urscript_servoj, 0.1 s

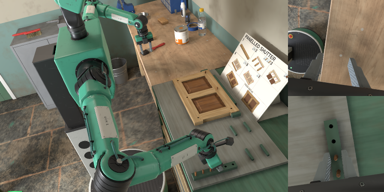R joints 36 86 -64 114 62 -49 37, 479 -495 941, 34 0 -94, 1 -100 0, 22. L joints 86 90 -102 131 -101 78 -47, 376 421 1028, 1 0 -100, 100 1 1, 50. Torso joints 765. Base. Camera 216 -1058 1870, 4 77 -64, 96 -19 -18
servoj([0.6249, 1.4969, -1.1117, 1.9811, 1.0816, -0.8629, 0.6376]) # right
rq_move(203) # right
servoj([1.4933, 1.5626, -1.7782, 2.2822, -1.7668, 1.3530, -0.8235]) # left
rq_move(140) # left
set_torso([0.765])
set_base([0.000, 0.000, 0.0000])

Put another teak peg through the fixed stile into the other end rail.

servoj([0.6264, 1.4946, -1.1105, 1.9783, 1.0843, -0.8658, 0.6345]) # right
rq_move(254) # right
set_base([0.000, 0.000, 0.0001])
